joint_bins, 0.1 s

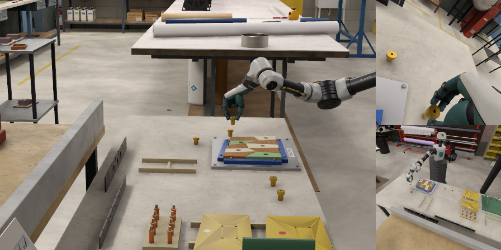R joints 36 58 79 23 -89 54, 473 -682 868, 0 0 -100, 36 -93 0, 18, tips 14 29 124, 24 63 126, 6 61 125, -10 40 65, -21 39 59. Torso joints 210. Base. Camera 2176 890 1473, -66 -71 -27, -73 68 1

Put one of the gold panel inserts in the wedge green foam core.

128 126 134 135 132 113 40 128 128 128 128 128 128 128 128 128 128 128 128 128 128 128 128 128 128 128
